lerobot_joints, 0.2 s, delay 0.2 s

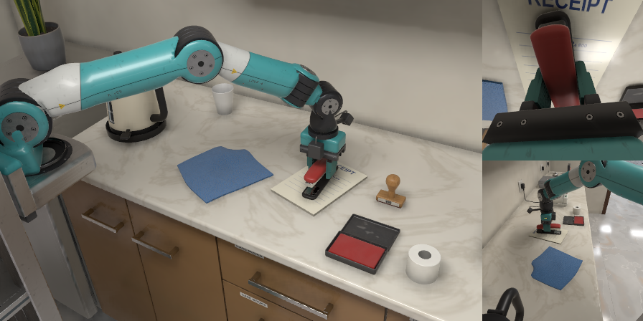R joints 41 75 52 1 54 136, 691 -508 43, -2 0 -100, 3 -100 0, 35. Torso joints 731. Camera -237 -957 786, 66 49 -57, 55 -83 -7
{"j1.pos": 41.2, "j2.pos": 74.7, "j3.pos": 51.9, "j4.pos": 1.1, "j5.pos": 54.0, "j6.pos": 136.1, "grip.pos": 38, "t1.pos": 730.5}

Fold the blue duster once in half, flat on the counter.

{"j1.pos": 41.2, "j2.pos": 74.6, "j3.pos": 52.0, "j4.pos": 1.1, "j5.pos": 54.1, "j6.pos": 136.1, "grip.pos": 62, "t1.pos": 730.6}
